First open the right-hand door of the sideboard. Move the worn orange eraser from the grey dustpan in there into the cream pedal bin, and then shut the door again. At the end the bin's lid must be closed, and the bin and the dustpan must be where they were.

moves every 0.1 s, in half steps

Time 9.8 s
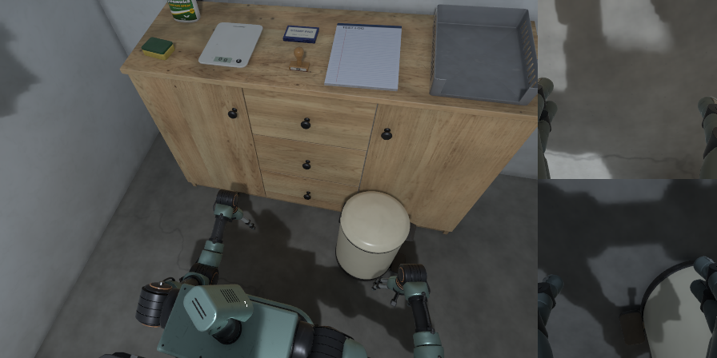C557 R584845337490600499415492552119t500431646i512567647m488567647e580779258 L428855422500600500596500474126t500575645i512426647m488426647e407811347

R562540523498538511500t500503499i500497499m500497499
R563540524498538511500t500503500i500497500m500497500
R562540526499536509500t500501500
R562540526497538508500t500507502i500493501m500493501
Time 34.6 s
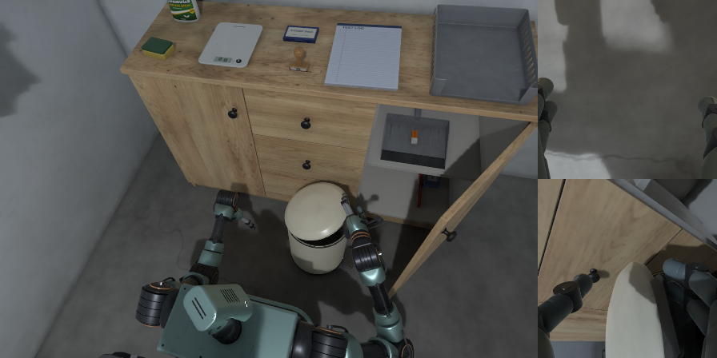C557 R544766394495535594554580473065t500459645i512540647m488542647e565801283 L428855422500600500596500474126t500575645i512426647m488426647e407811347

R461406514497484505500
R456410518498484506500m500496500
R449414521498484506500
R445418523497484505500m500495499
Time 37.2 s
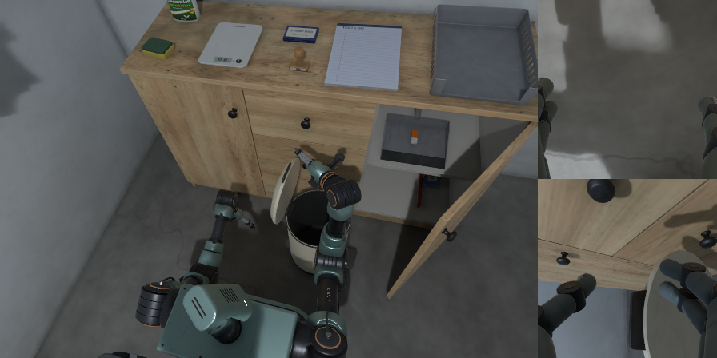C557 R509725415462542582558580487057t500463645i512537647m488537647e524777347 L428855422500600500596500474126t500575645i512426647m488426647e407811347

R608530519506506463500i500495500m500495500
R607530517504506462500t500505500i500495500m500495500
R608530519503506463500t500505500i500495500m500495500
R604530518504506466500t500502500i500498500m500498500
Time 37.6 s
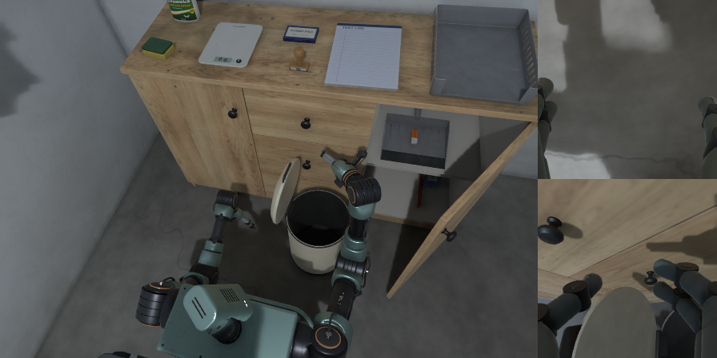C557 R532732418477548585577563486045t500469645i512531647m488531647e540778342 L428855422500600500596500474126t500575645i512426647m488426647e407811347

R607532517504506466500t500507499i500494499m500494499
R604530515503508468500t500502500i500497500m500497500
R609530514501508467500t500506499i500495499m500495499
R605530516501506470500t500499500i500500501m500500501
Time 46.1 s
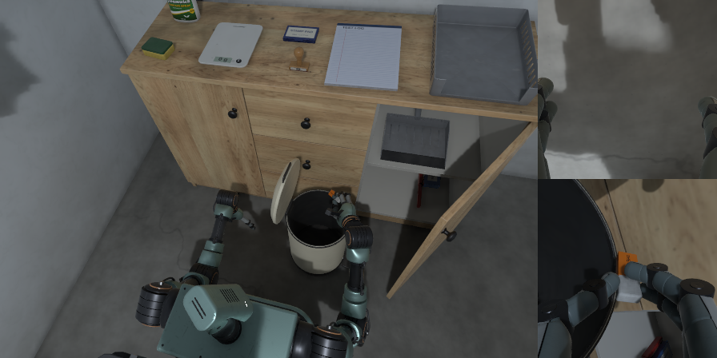C557 R533790410481550585536423553010t500484646i512506644m488517647e537813302 L428855422500600500596500474126t500575645i512426647m488426647e407811347

R451574491479478495500t500507497i500501500
R468572493478484500500i500501500m500490496
R482560495480488501500t500508497i500499500m500489496
R486548495483492503500t500507497i500501500
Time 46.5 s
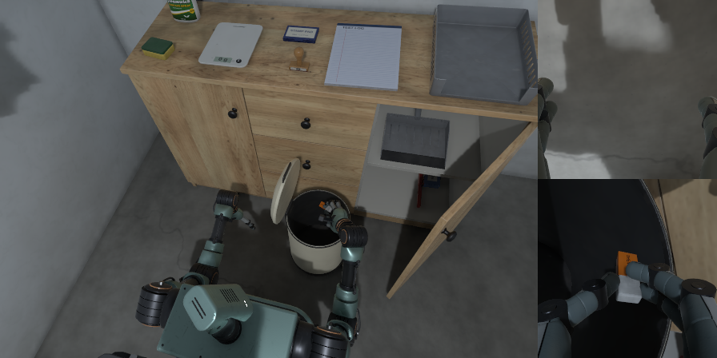C557 R527804409472561574529432567010t500485645i512507644m488517647e529815302 L428855422500600500596500474126t500575645i512426647m488426647e407811347

R494524498i500499500
R498506499497498501500i500501500
hold
hold
Rt500505498m500492497
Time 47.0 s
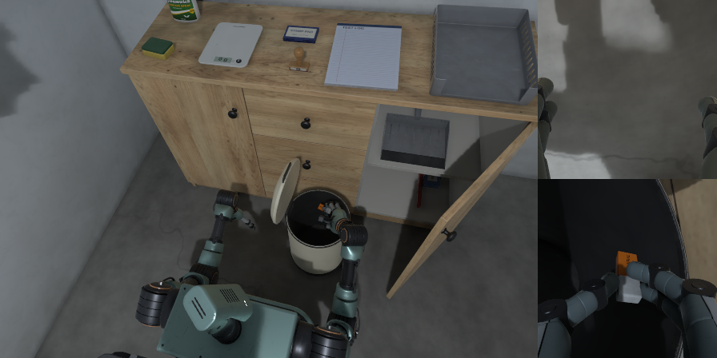C557 R526806408471563572528433569011t500485645i512507644m488517647e529815303 L428855422500600500596500474126t500575645i512426647m488426647e407811347

Rt500502499m500497499
Rt500499500m500501500
Rt500498500i500502500m500502500
Rt500497500i500504500m500503500
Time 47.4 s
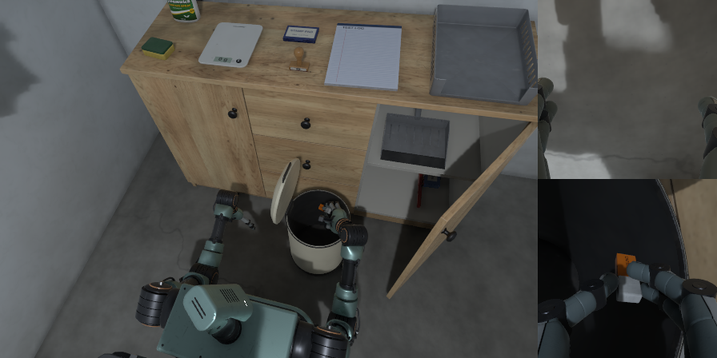C557 R526806408471563572528433569013t500483646i512508644m488519647e529815303 L428855422500600500596500474126t500575645i512426647m488426647e407811347

Rt500496500i500505500m500504500
R498498499t500489500i500516502m500511500
Rt500489500i500517502m500509499
Ri500515502
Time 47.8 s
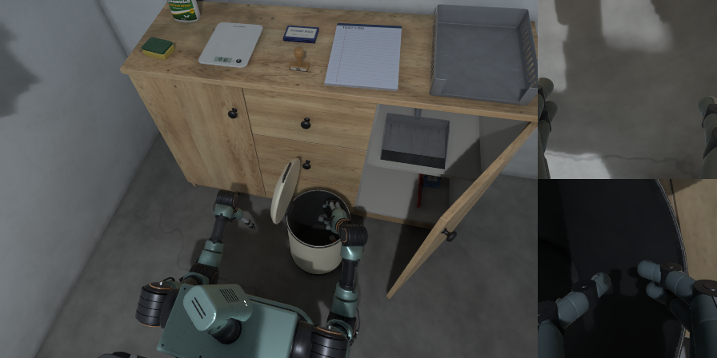C557 R526806408471563572528433569033t500474646i512520646m488527647e529815303 L428855422500600500596500474126t500575645i512426647m488426647e407811347

hold
R500498500m500501500
Ri500502500
hold
hold
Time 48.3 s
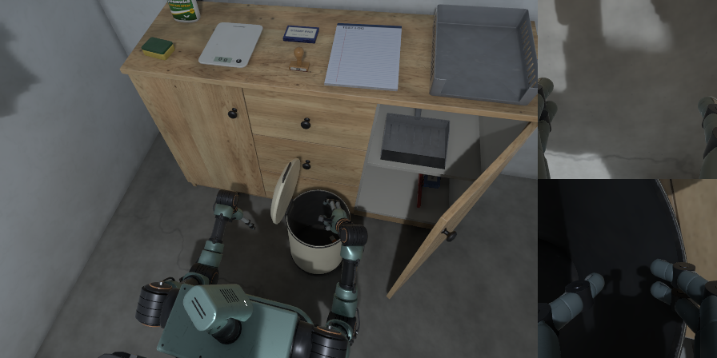C557 R526806408471563572528433569042t500470646i512529647m488529647e529815303 L428855422500600500596500474126t500575645i512426647m488426647e407811347

R507470500508504498500
R515440503518510498500t500497500i500503500m500503500
R519414504525512495500
R515404503527508492500t500496500i500504500m500504500
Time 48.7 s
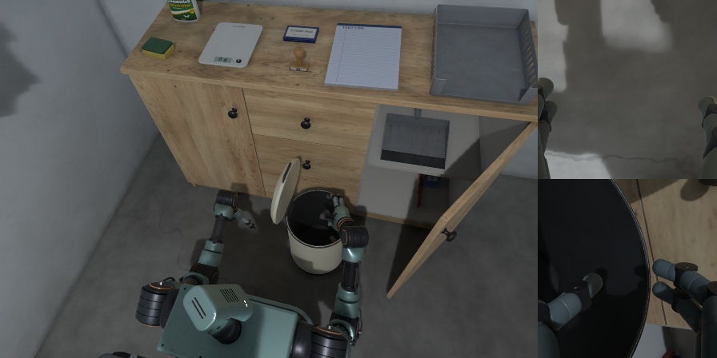C557 R529794409477554581530425558047t500468646i512531647m488531647e531815302 L428855422500600500596500474126t500575645i512426647m488426647e407811347

R497404501526498484500
R478412500522486479500
R468420497520480475500
R466422496518478474500
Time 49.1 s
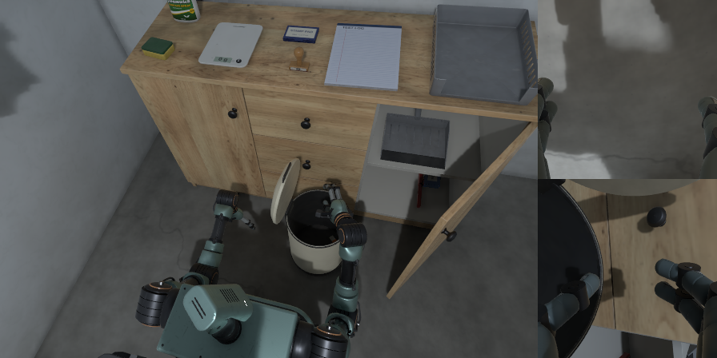C557 R525776409476544587513413548050t500466646i512533647m488533647e530812309 L428855422500600500596500474126t500575645i512426647m488426647e407811347

R465422495516476472500
R463420497515476471500
R463420497516476472500
R463420497518476471500
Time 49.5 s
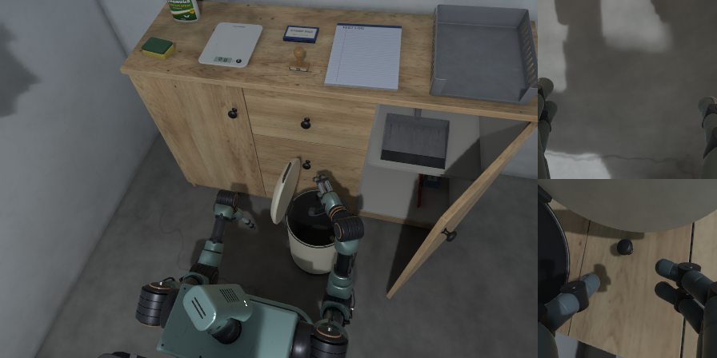C557 R517760409470540587487408537050t500466646i512533647m488533647e527807320 L428855422500600500596500474126t500575645i512426647m488426647e407811347

R463420494518476471500
R462420496516476472500
R463422497516476472500
R465424498516476472500
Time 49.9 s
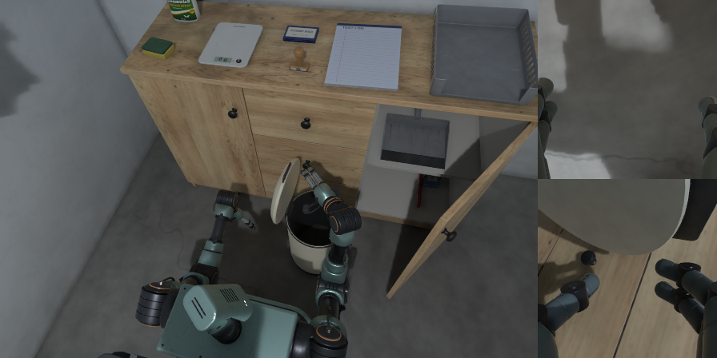C557 R510744408463536585463410522050t500466646i512533647m488533647e522798332 L428855422500600500596500474126t500575645i512426647m488426647e407811347

R466434496516478472500
R465444498516478470500
R466458501516480470500
R467466502518480471500
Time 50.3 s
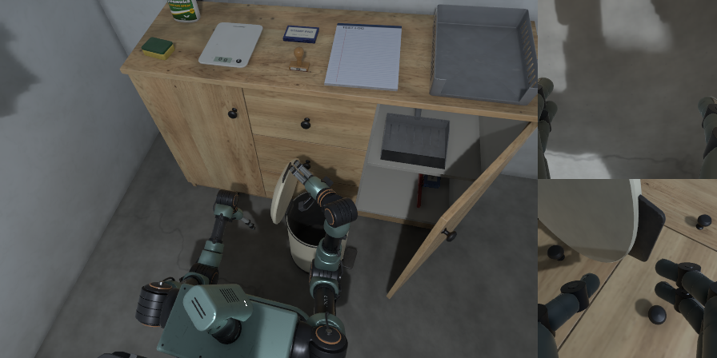C557 R502734408458535583443418505050t500466646i512533647m488533647e517790340 L428855422500600500596500474126t500575645i512426647m488426647e407811347

R469474503518480471500
R470474501518478471500
R468474500515480471500
R470478501514482473500
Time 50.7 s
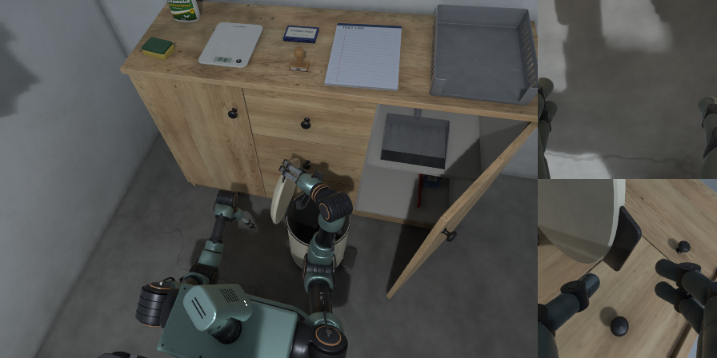C557 R496729409453535581427432487050t500466646i512533647m488533647e512785344 L428855422500600500596500474126t500575645i512426647m488426647e407811347

R476480500513486477500
R484486501511488483500
R491492499
hold
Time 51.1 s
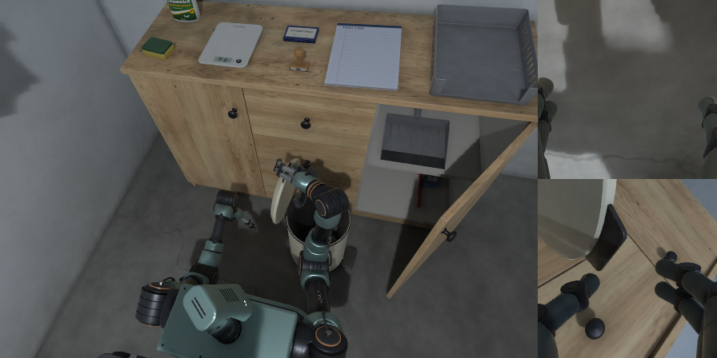C557 R493727409451535580422441478050t500466646i512533647m488533647e508782346 L428855422500600500596500474126t500575645i512426647m488426647e407811347

R499498497500500500500
hold
R501500498
R501512498
R503528499
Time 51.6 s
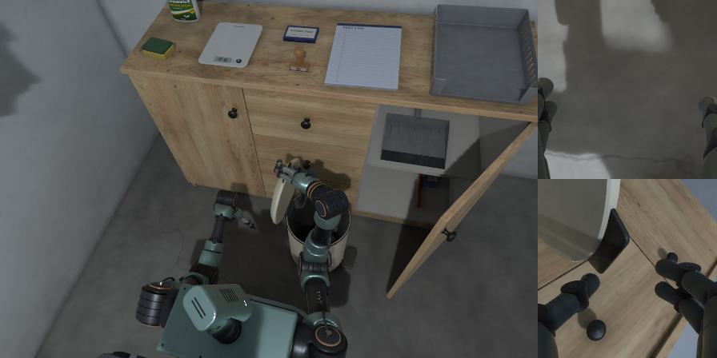C557 R493728409451535579422441478050t500466646i512533647m488533647e508783345 L428855422500600500596500474126t500575645i512426647m488426647e407811347

R503542499
R508546496501500503500
R524536490502500504500
R544522482504500505500
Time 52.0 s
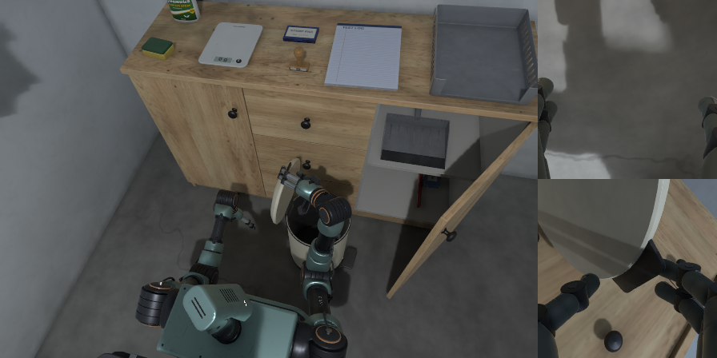C557 R497737408450534580423440478051t500466646i512533647m488533647e510791340 L428855422500600500596500474126t500575645i512426647m488426647e407811347

R555512477504500508500
R559514475504500512500
R562514472505500513500
R564514474507500515500
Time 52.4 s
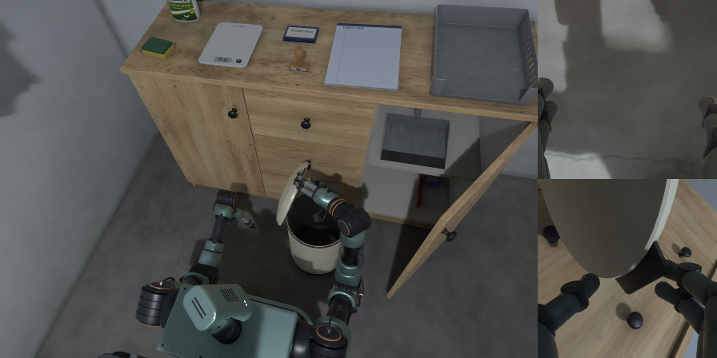C557 R509740403448527581428435476051t500466646i512534647m488533647e534797329 L428855422500600500596500474126t500575645i512426647m488426647e407811347

R562516472507498512500
R564518471503498509500
R566522470503500507500
R570528473501502506500
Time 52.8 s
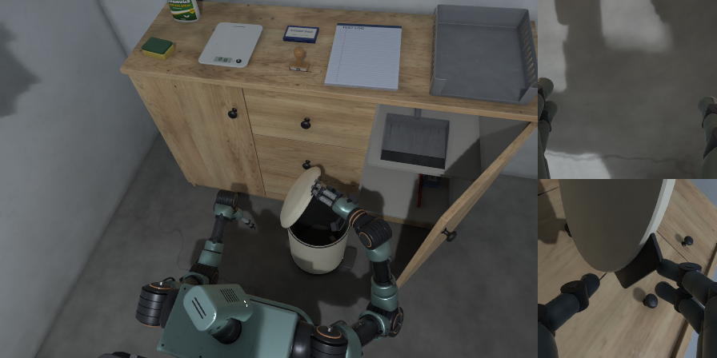C557 R522744397446522582433431474051t500466646i512534647m488533647e562796307 L428855422500600500596500474126t500575645i512426647m488426647e407811347

R567542476496512509500
R565556479491524513500
R558568482489530517500
R553574483489530517500
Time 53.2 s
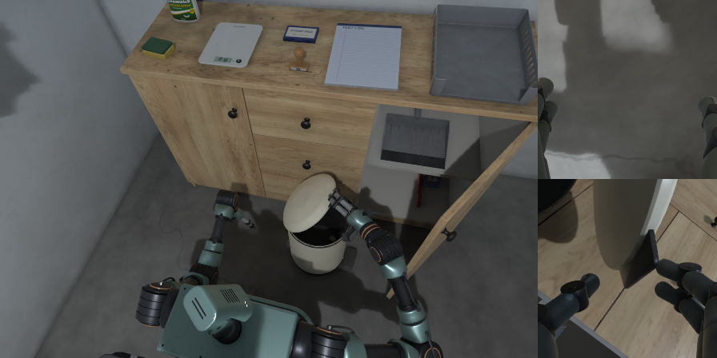C557 R535756393458523588437423490051t500466646i512534647m488533647e579784279 L428855422500600500596500474126t500575645i512426647m488426647e407811347

R546578486489530517500
R540580488489530517500
R534582492488530518500
R529584493488530518500
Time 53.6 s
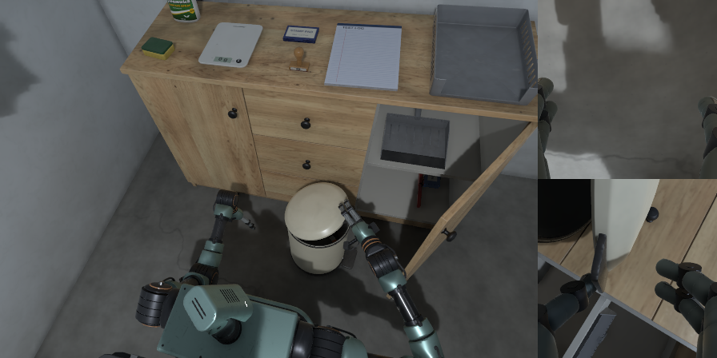C557 R544774391474526593447416509051t500465646i512534647m488533647e583774264 L428855422500600500596500474126t500575645i512426647m488426647e407811347

R522582496487530515500
R517576500488526514500
R512562501489522512500
R507548500492518509500
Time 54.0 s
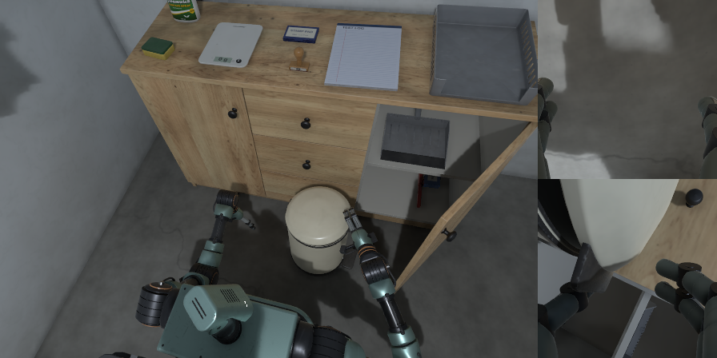C557 R548789391488532594459412524052t500465646i512534647m488533647e573791262 L428855422500600500596500474126t500575645i512426647m488426647e407811347

R502530501495512504500
R500518500498506503500
R500512500499504502500
R500510500499504502500t500501500
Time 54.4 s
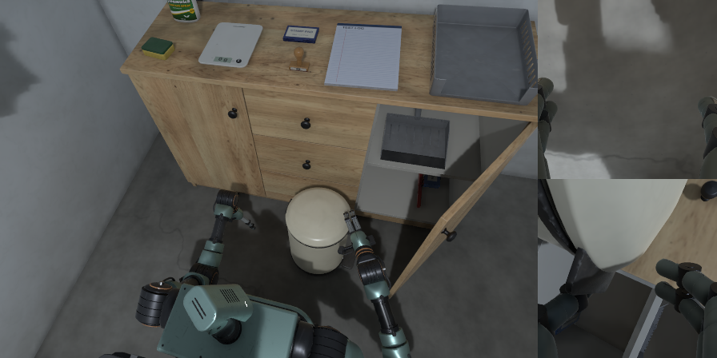C557 R548793391492533594462412528052t500465646i512534647m488533647e566798262 L428855422500600500596500474126t500575645i512426647m488426647e407811347

R500510500499504502500
R500510500499502502500
R498510499
R498510499
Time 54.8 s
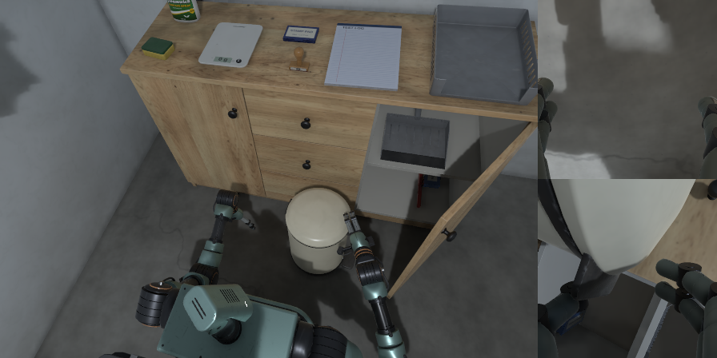C557 R548796391493534594463412529051t500465646i512534647m488533647e563801262 L428855422500600500596500474126t500575645i512426647m488426647e407811347

hold
hold
hold
hold
R529500503
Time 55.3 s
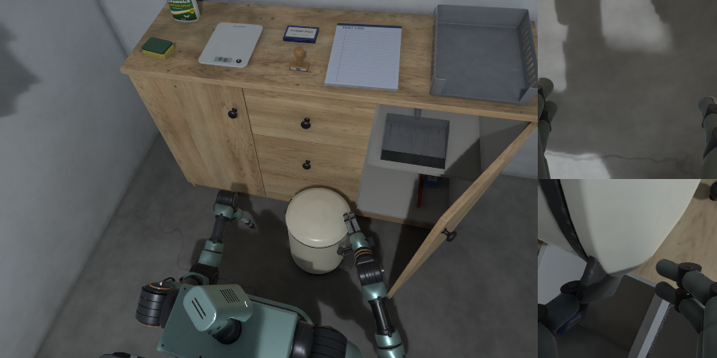C557 R548797391493533594463411529051t500465646i512534647m488533647e563801262 L428855422500600500596500474126t500575645i512426647m488426647e407811347

R556498507
R557470505499504497500
R537432503501506496500
R514400500502508494500
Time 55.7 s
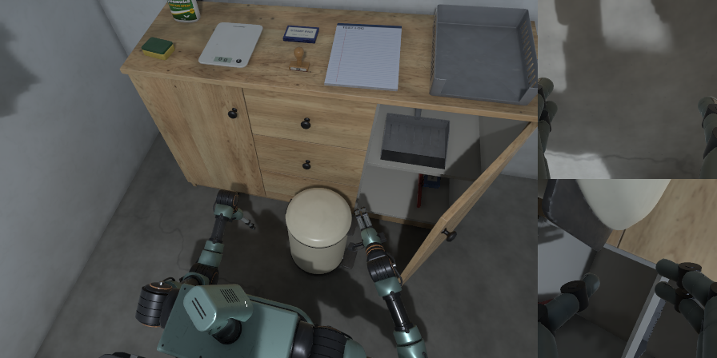C557 R558788393496534594462412530051t500465646i512534647m488533647e575787261 L428855422500600500596500474126t500575645i512426647m488426647e407811347

R506388499502508494500
R501380498503508492500
R501382498503510492500
R499382497505510493500
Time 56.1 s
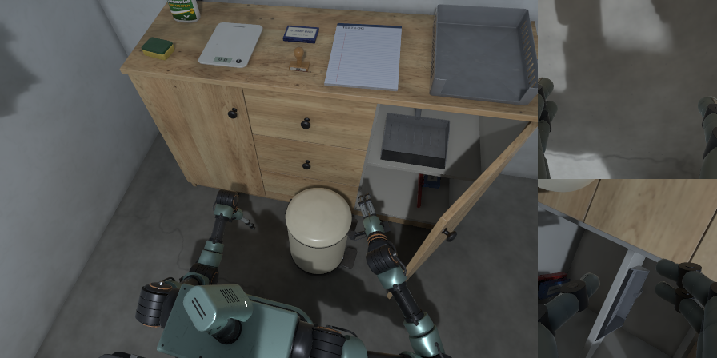C557 R559764392504533595460414531051t500465646i512534647m488533647e584774267 L428855422500600500596500474126t500575645i512426647m488426647e407811347

R499380497503508495500
R501382498502508494500
R501384498503510492500
R499384497503510492500
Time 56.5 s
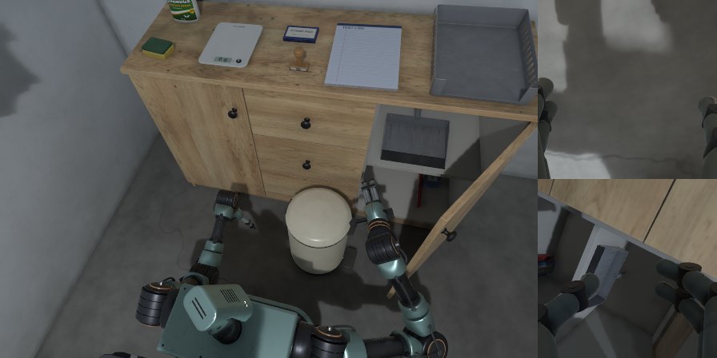C557 R559741392511531595458415532051t500466646i512534647m488533647e582778285 L428855422500600500596500474126t500575645i512426647m488426647e408811347

R499382497503510492500
R506382495503508492500
R514388490503506495500
R528392480502506497500
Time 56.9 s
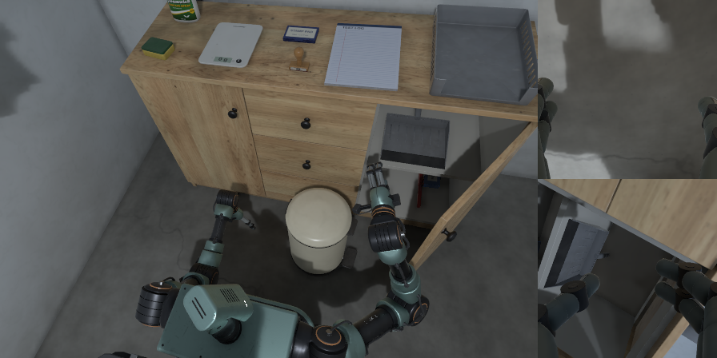C557 R562717391516529594456416533051t500466646i512534647m488533647e575775312 L428855422500600500596500474126t500575645i512426647m488426647e408811347

R540398474502504497500
R553402468
R558406465
R562406462
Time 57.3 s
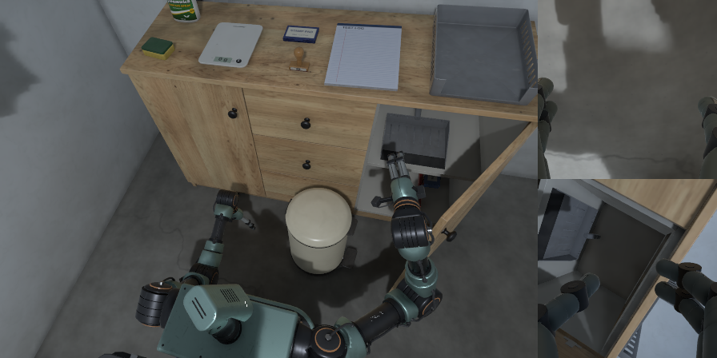C557 R572698384517528594456417533051t500466646i512534647m488533647e580759314 L428855422500600500596500474126t500575645i512426647m488426647e407811347

R562406462
R562406462
R562406462503502499500
R565420462
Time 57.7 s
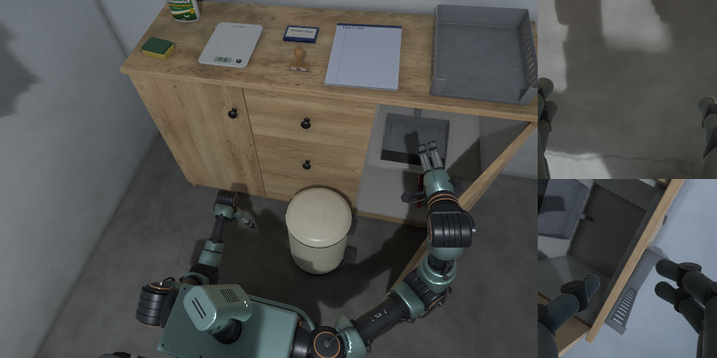C557 R585679376517527595456416532051t500466646i512534647m488533647e582743315 L428855422500600500596500474126t500575645i512426647m488426647e407811347

R570438461501500498500
R584464456500500500500
R592484454499500502500
R602502451497500501500
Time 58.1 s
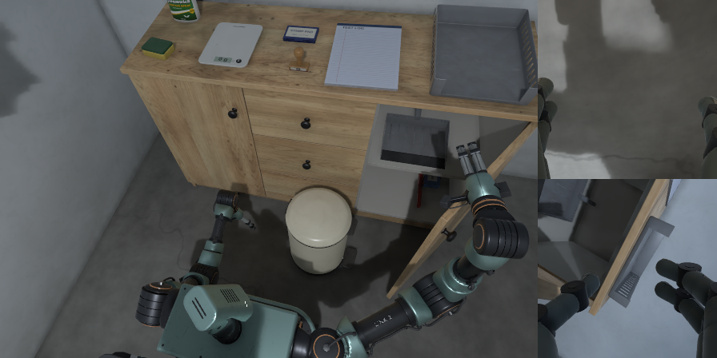C557 R603673367516528594456416533051t500466646i512534647m488533647e585735308 L428855422500600500596500474126t500575645i512426647m488426647e407811347

R598512453497498501500
R596526459495498504500
R587542468491498506500
R571564481487496508500
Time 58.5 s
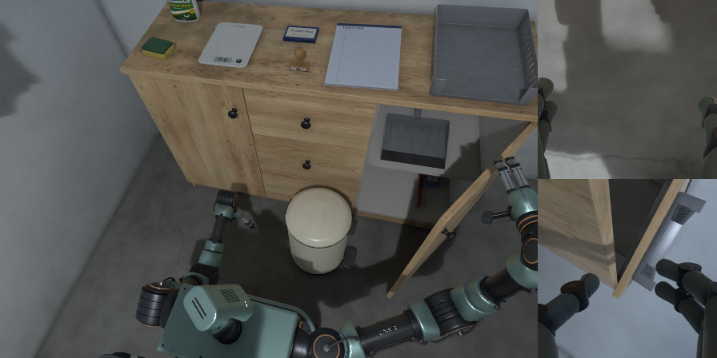C557 R622680360513533593458417536051t500466646i512534647m488533647e589735297 L428855422500600500596500474126t500575645i512426647m488426647e407811347

R556580492484494509500
R547590503483492510500
R535586509483494510500
R511562520487496508500
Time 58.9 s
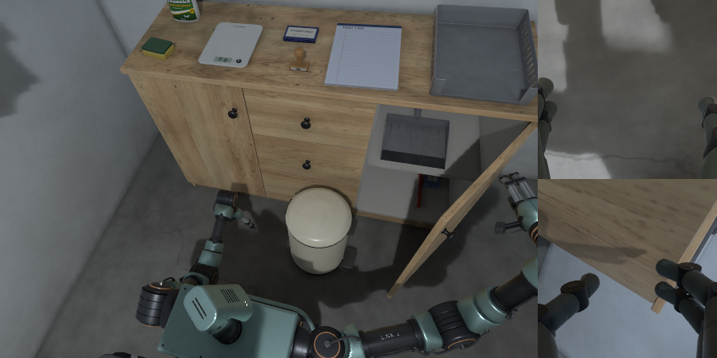C557 R631699360506545589462418543051t500466646i512534647m488533647e590739290 L428855422500600500596500474126t500575645i512426647m488426647e407811347

R483530532
R458512544497498501500
R446508550
R440508563
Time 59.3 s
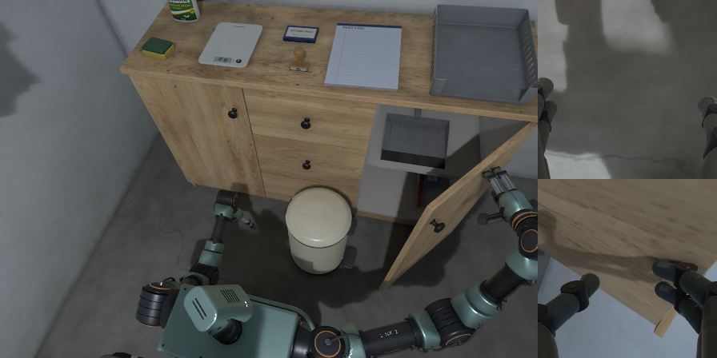C557 R624702369504546589463419545050t500466646i512531646m488533647e590743293 L428855422500600500596500473126t500575645i512426647m488426647e408811347

R443508565497500501500i500504501
R451508568 L500498500
R457508570
R463508572500498500500i500501500 L500498500
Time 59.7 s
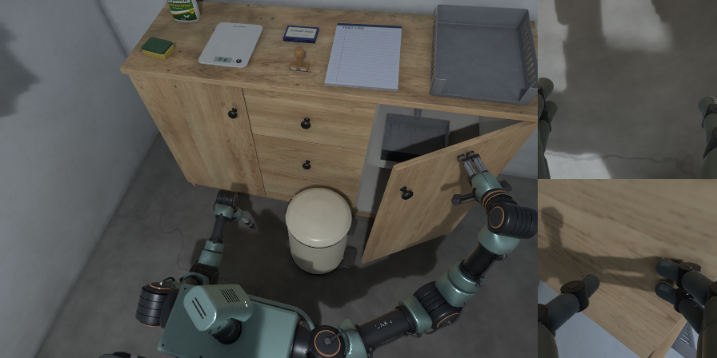C557 R614705384504547588463419546051t500466646i512533647m488533647e587746304 L428855422500600500596500474126t500575645i512426647m488426647e407811347

R467506572
R474508577498500499500
R480508579
R485510575498500499500i500499500
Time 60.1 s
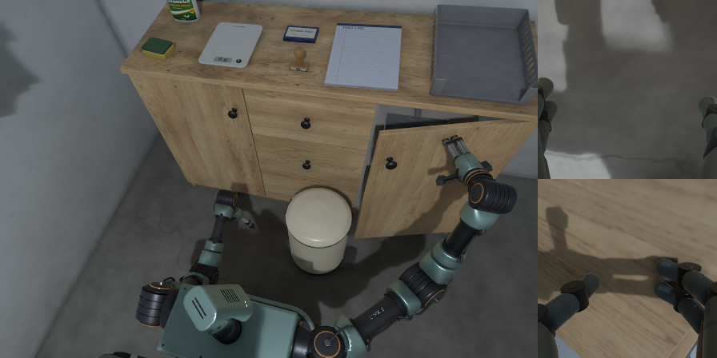C557 R610707400504548587463419546051t500466646i512533647m488533646e580746318 L428855422500600500596500474126t500575645i512426647m488426647e407811347

R491508566i500499500
R497504554
R499502543500500500500
R499500530
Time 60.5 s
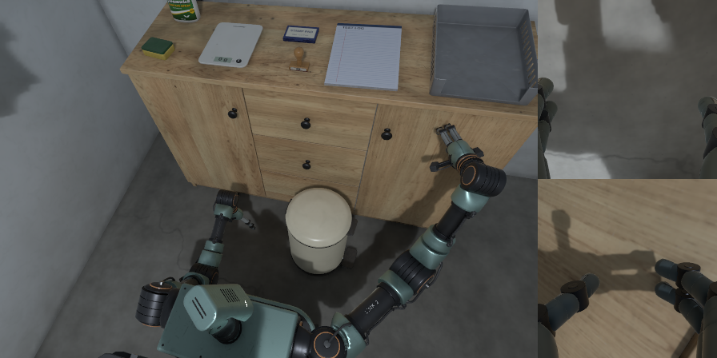C557 R609708411503549587463420546050t500466646i512533647m488533647e575744326 L428855422500600500596500474126t500575645i512426647m488426647e407811347

R498500521
R498498511
hold
R498496499
hold
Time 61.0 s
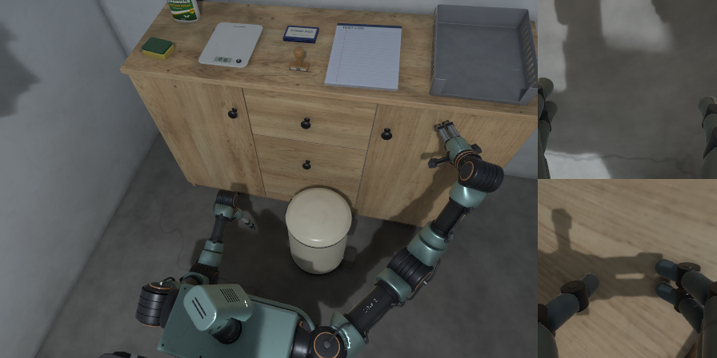C557 R609709413503549587463420546050t500466646i512533647m488533647e573743328 L428855422500600500596500474126t500575645i512426647m488426647e407811347

R499498497t500497500i500504500m500503500 L502498501t500497500i500503500m500503500
R496496485 L506494502495494494500t500495502i500504502m500504502
R492494473t500496500i500504500m500504500 L511492505489488488500t500497500i500503500m500503500
R489494459t500495500i500505500m500505500 L514490507482482483500t500498500i500501500m500501500
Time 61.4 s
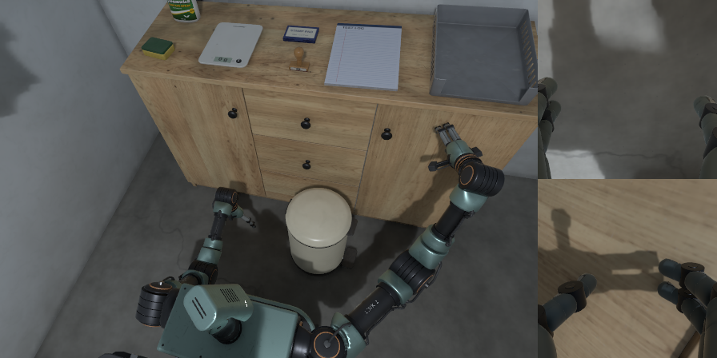C557 R608708410504549587463420546057t500462646i512536647m488536647e574744326 L430854423505600495598494479124t500571646i512430647m488430647e407809349

R486496454 L519488508479478481500t500494502i500505501m500505501
R486494449t500494500i500506500m500506500 L520486509478478480500t500499499i500501499m500501499
R485494448t500497500i500504500m500504500 L522486510479478478500t500493499i500507499m500507499
R486494449t500494500i500506500m500506500 L520488509479476478500t500498500i500501500m500501500
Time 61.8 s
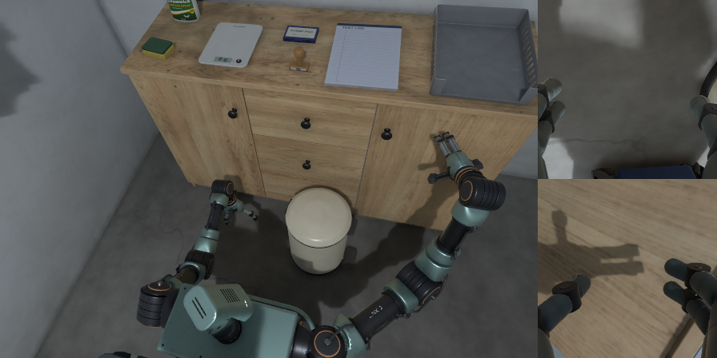C557 R606708399504549587463420546068t500457646i512542647m488542647e579748320 L435851424521596481597478497114t500566646i512435647m488435647e404804358

R486494449t500496500i500504500m500504500 L522488507479476478500t500490502i500507502m500507502
R486494449t500493500i500507500m500507500 L520486509479476478500t500497500i500504500m500504500
R486494449t500496500i500504500m500504500 L520486509479478478500t500499499i500505499m500505499
R485494448t500493500i500507500m500507500 L520488509477478477500t500501498i500500498m500500498
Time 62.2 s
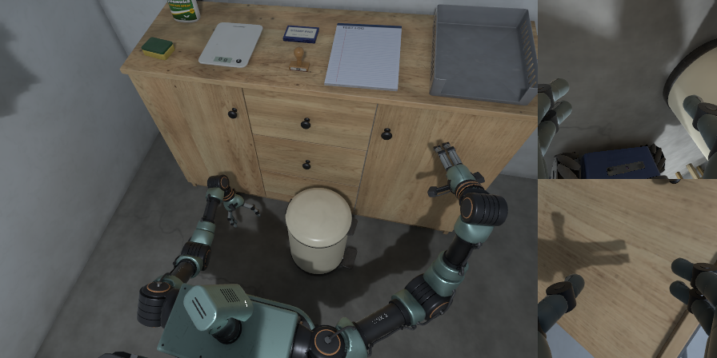C557 R603707389504549587463420546080t500451646i512548647m488548647e583750311 L440849426539587471592465518105t500562646i512440647m488440647e402799364

R486494449t500497500i500504500m500503500 L522488507479478478500t500500499i500502499m500502499
R487494452t500493500i500507500m500507500 L522488507479476478500t500498500i500503500m500503500
R486494454t500497500i500503500m500503500 L522488507479476478500t500499500i500502500m500502500
R487494462t500490500i500509500m500510500 L522488507479476478500t500490501i500508501m500508501
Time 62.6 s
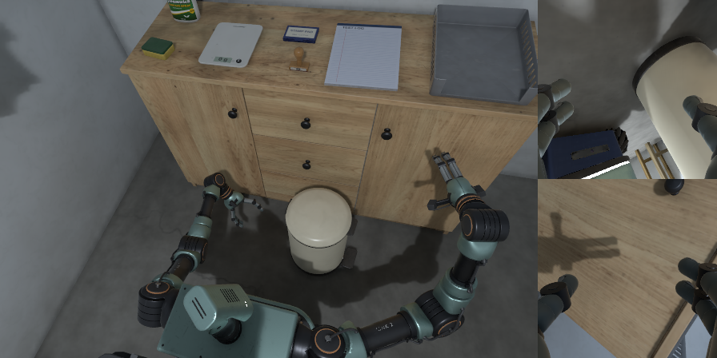C557 R600706379504549587463420547092t500445646i512554647m488554647e588750300 L445847427557575466581456539102t500561646i512442647m488442647e400794369

R492496473t500493500 L522488507479476478500t500498500i500501500m500501500
R496498485m500506500 L523488506479478478500t500496500i500504500m500504500
L524484504476478479500t500503499i500497499m500497499
L534476497476478479500
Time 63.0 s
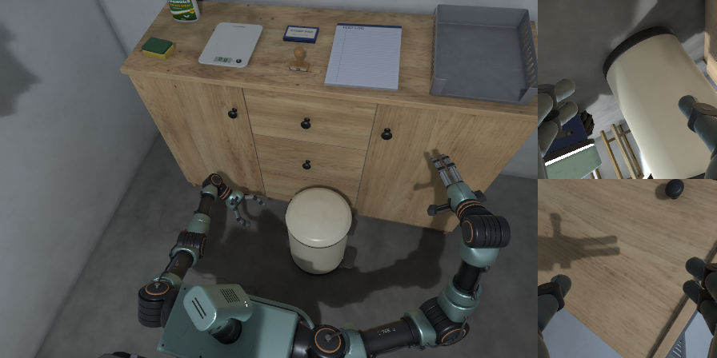C557 R599706377504549587463420547105t500439646i512560647m488560647e589750295 L450844429573559466566453559096t500557646i512444647m488444647e399790372

L545466487476480479500i500497500m500497500
R498496499 L560454473475482480500
L567444466473484479500
L574436459471486478500
